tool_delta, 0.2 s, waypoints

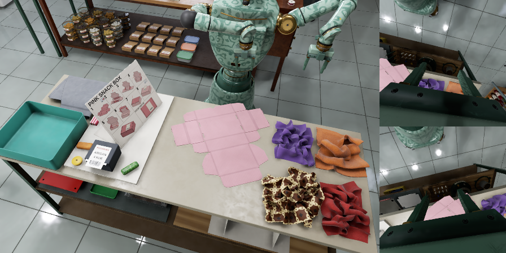R 295 963 1172, 7 99 -15, 97 -10 -24, 70. L 639 922 1108, -6 99 -10, 96 3 -27, 77. Base. Camera 1927, 0 78 62, 100 0 0

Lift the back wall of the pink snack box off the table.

R452505506481477496460 L460499513505478505460 B500500500
